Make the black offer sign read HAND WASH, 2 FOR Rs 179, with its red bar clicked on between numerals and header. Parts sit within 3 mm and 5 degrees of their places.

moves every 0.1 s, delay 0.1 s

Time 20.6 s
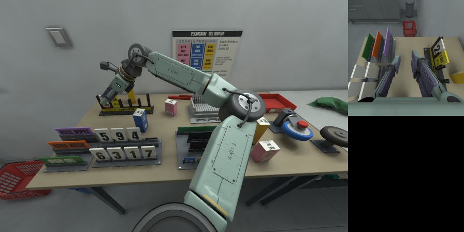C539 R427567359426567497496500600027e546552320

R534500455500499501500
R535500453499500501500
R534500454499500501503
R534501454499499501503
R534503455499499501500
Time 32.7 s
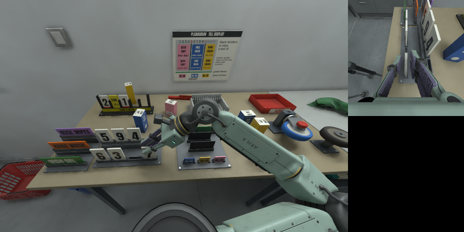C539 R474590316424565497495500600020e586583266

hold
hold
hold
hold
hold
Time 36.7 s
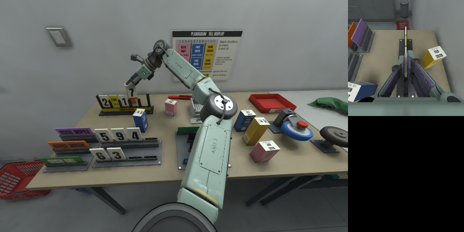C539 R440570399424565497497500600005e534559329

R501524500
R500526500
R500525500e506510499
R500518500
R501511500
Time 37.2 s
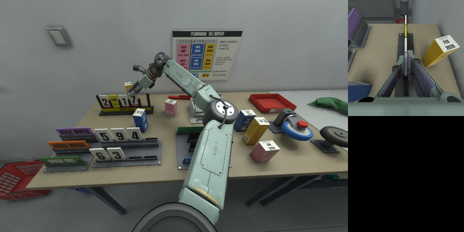C539 R440582399424565497497500600005e537565329

R500505500
hold
hold
R500502500500500500518
hold
hold
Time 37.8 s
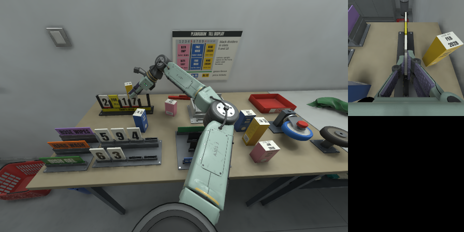C539 R441584399424565498497500600005e538566329

hold
hold
hold
R500495500
R500487500
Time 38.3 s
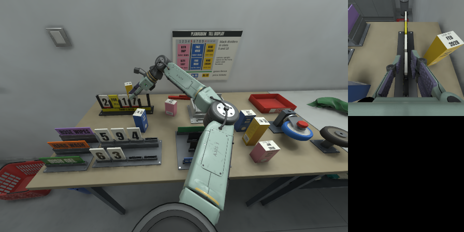C539 R441584399424565497497500600024e538566329

R500476498
R500466496
R500464484500500499500
R500473466
R501485452500500499503
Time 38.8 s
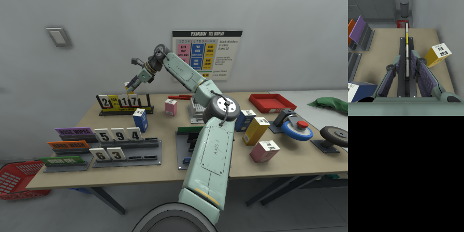C539 R440571396425566497497500600024e537559328

R501495447500500498500
R501499445e531492477
R501501444499499498500e529492476
R501500444e526491476
R501500444500499498500
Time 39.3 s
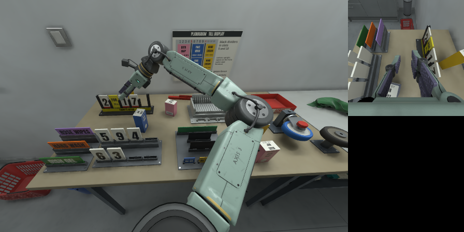C539 R441568370427568498497500600027e552554317

R501501444
R501501444500499498503
R501504448
R501508455499499499500
R500511468
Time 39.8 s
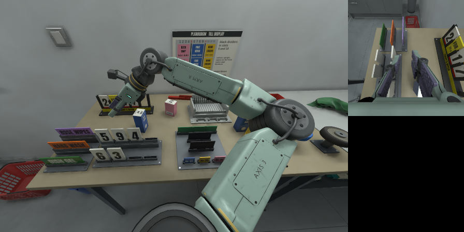C539 R441568341429570498497499600030e563550304

R500512483
R500511493
R500506498
hold
R500499500500500499500
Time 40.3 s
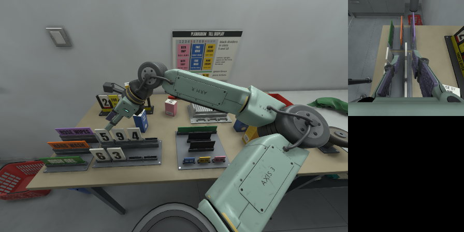C539 R441573332429570497496500600030e566551301

hold
R500500500
R500503500500500500496
R500508500
R500512500500500500491
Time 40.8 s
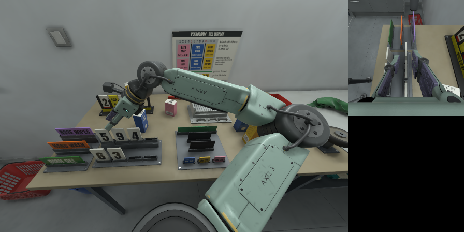C539 R441574332430571497496500600030e566550301

R500516501
R500516500500500500497
R500512500
R500507500
hold
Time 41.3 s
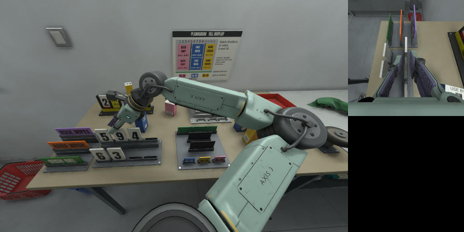C539 R441580332429571497496500600019e567553301

hold
R500500500500500500481
hold
hold
hold
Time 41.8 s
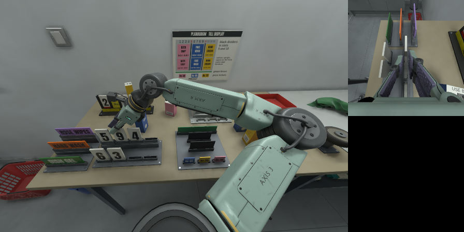C539 R441581332429571497496500600009e567553301

hold
hold
R500499500
R500492500e499493498
R500482500
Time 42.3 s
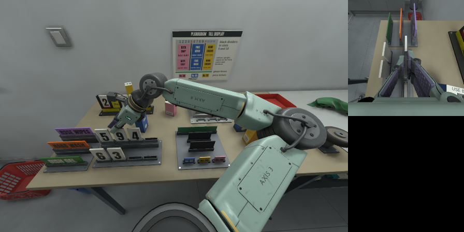C539 R441581332429571497496500600005e567553301

R501471501
R501463503
R501456510
R502453518
R504460531
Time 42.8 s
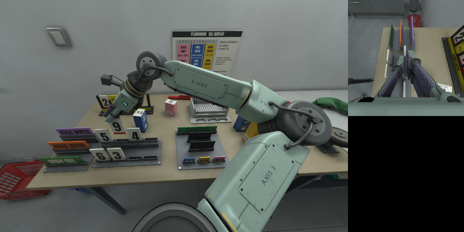C539 R441566334430571498496500600005e564547301

R506471541
R508484550
R508494554
R508500554
R508501555e479502519
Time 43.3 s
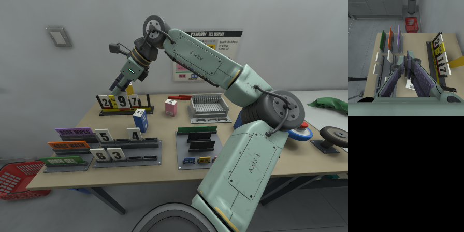C539 R445552355429571496495500600005e555546310

R509501555
R509501554
R508501555
R508503555
R507508547
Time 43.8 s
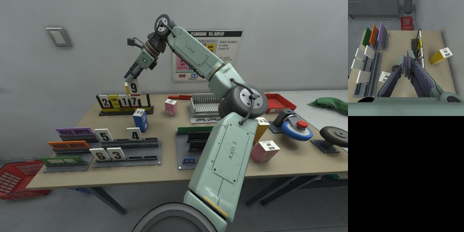C539 R449552383429571496495500600005e543547321

R505514537
R503516523
R501514510
R501509503
hold
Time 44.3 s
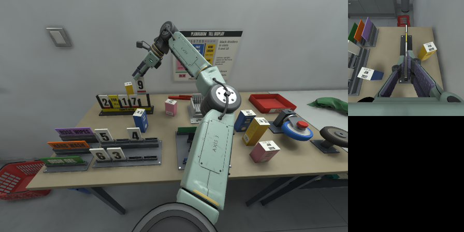C539 R452558399429571497496500600005e533551327

hold
hold
R499505500
R499510499499500500500
R500514499
R501516500
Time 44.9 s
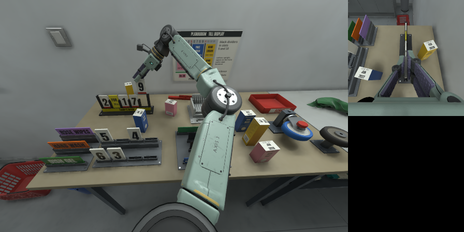C539 R452561400430571497496500600005e534552327

R500521500
R500526500
R500529500
R501528500
R500526500
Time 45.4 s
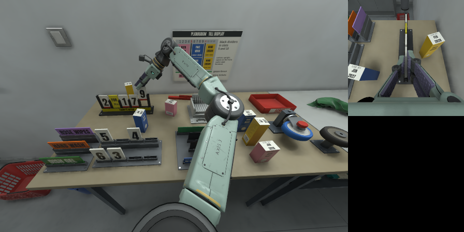C539 R452572400429571497496500600005e538559327

R500522500e507507497
R500517500e504505499
R500510500
R500505500
hold
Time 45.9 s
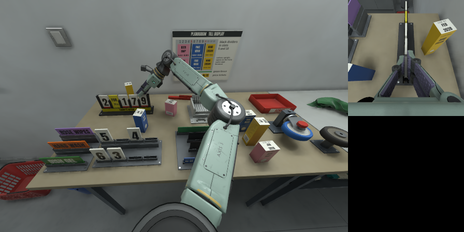C539 R452582400429571497496500600005e541563327

hold
R500501500500500500518
hold
hold
hold
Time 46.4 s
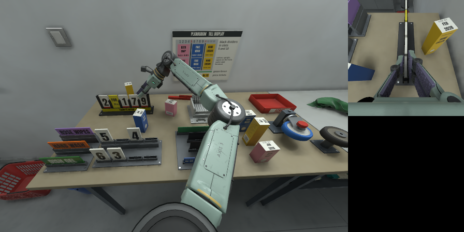C539 R452583400429571497496500600014e541563327

hold
hold
R500495500
R500487500
R502477500
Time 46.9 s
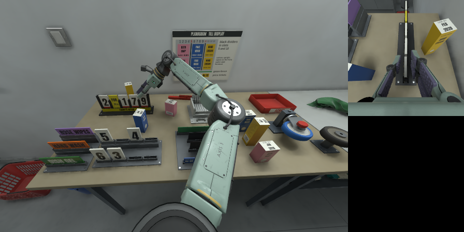C539 R452582400429571497496500600024e541563327

R505467500
R517466502500501500505
R534476504500503500500
R548488507500504500508
R553496507500504500500
